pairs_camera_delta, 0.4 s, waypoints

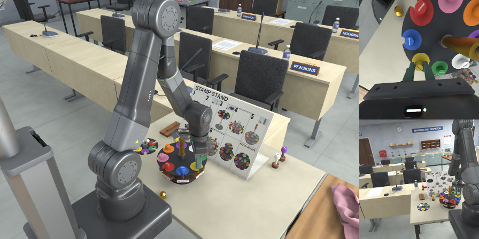R 73 172 1069, 2 84 55, -11 -54 83, 24. Base. Camera 850, -2 -83 -55

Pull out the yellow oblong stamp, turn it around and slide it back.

position x=-4 y=+6 z=+6 rotation rx=+0.1 ry=-0.1 rz=+0.1 grip=+14 | base forward=+0 left=+0 turn_left=+0.0
